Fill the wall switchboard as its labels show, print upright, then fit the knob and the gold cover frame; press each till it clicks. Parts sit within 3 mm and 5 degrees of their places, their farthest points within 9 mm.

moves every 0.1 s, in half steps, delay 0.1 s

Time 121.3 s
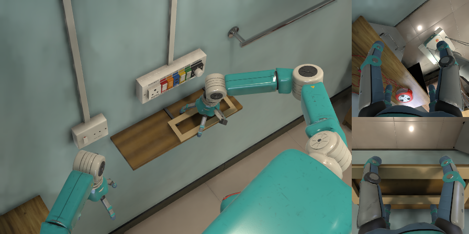C554 R542853505489598515402487516126t500427622i574500622m500575621r426500622e618785491 L458828405500600501568500574126t500573623i573500623m500427623r427500623e446769334

Rt500501500i489500501m500490502r509500502
Rt500505502i481500505m500480505r520500505
Rt500519505i462500505m500462505r538500505
Rt500531504i446500500m500447500r553500500
hold
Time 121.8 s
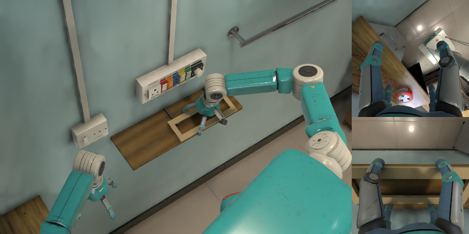C554 R542852505489598515402487516125t500430623i569500623m500568623r432500624e618785491 L458828405500600501568500574126t500573623i573500623m500427623r427500623e446769334

Ri447499499
Ri447499499r551499499
Ri447499499r551499499
R502496499502500501500i447499499r551499499e499492502
R503488497508500507500i447499499r551499499
R501476496519500514500i447499499r550499499
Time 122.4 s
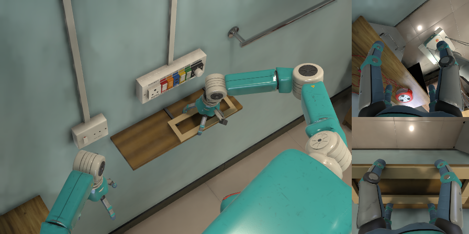C554 R542852505488598518402485515125t500430623i569500623m500568623r433500624e619784492 L458828405500600501568500574126t500573623i573500623m500427623r427500623e446769334

R498464491531500522500i447498499m501449499r550498499
R498452487540500528500i447498499m501449499r550498499
R491436481543500531500t500529504i447498499m501449499r550498499
R484424475543500531500i447498499m501449499r550498499
